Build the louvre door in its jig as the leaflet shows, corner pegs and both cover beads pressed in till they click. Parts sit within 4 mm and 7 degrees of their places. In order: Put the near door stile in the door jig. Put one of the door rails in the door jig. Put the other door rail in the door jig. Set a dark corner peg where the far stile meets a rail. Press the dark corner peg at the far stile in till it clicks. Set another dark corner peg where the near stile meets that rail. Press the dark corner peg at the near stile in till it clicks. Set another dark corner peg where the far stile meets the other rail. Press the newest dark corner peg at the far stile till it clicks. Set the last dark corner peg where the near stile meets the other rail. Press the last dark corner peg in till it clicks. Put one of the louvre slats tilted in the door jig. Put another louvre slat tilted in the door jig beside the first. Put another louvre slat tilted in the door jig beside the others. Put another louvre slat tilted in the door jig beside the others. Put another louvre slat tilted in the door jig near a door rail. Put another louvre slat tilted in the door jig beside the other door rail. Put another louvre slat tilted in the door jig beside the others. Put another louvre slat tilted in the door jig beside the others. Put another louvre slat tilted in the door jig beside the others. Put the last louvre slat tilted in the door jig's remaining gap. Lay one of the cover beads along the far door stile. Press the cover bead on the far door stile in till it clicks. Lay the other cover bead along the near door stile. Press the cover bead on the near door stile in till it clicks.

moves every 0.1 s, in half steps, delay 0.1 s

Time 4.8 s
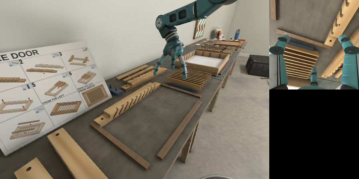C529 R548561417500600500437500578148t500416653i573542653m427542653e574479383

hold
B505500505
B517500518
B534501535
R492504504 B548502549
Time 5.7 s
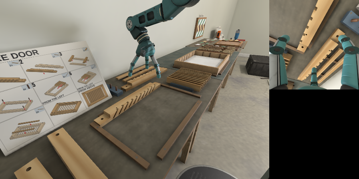C529 R507562419500600500423501564148t500416653i573542653m427542653e540479390

B522501523
R510494497
hold
hold
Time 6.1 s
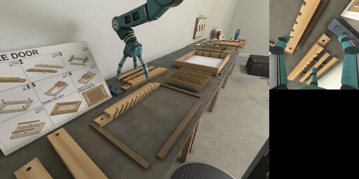C529 R500561418500600500420500560148t500416653i573542653m427542653e534478391

hold
hold
hold
hold
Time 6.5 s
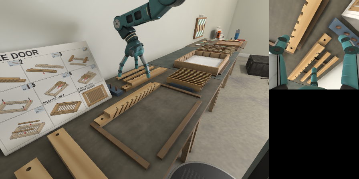C529 R500562418500600500420500560148t500416653i573542653m427542653e534478391

hold
hold
hold
R500502503500496500500t500503500i498499500m502499500
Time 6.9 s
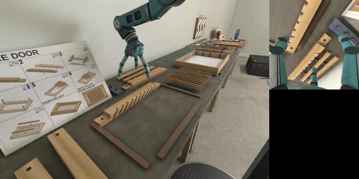C529 R500561418500600500420500560148t500416653i573542653m427542653e534478391

R502504507502490501500t500508500i493496500m507496500
R506508512502480501500t500512500i490494500m510494500
R510510516503472502500t500510500i490494500m510495500
R513508523502466504500t500508500i491495500m509495500
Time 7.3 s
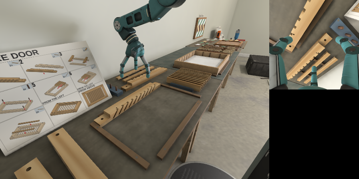C529 R501563420499600501413498550128t500428653i563536653m437536653e534479391

R515512522503464502500t500505500i491495500m509495500
R513510526503462502500t500505500i491495500m509495500
R514510524503460502500t500506500i491495500m509495500
R513508526502460501500t500507500i491495500m509495500
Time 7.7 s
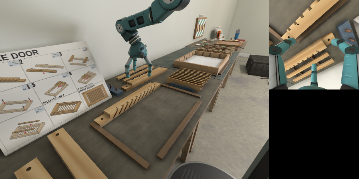C529 R504565425496600502403496525107t500435653i552530653m448530653e537483390

R514508524503460500500t500508500i490494500m510494500
R511506524503462500500t500508500i490494500m510494500
R513506523503462500500t500508500i496498500m504498500
R511506524501462498500t500508500i496498500m504498500
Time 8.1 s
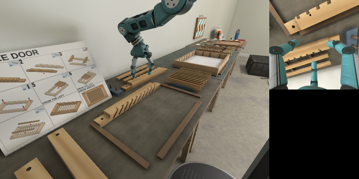C529 R507566430496600502400496497085t500445653i542524653m458524653e539486389

R513508526501462498500t500508500
R512506527501460498500t500500499
R513506526501460498500t500509499i486492497m514492497
R511506524501462498500t500502500i499499500m501499500
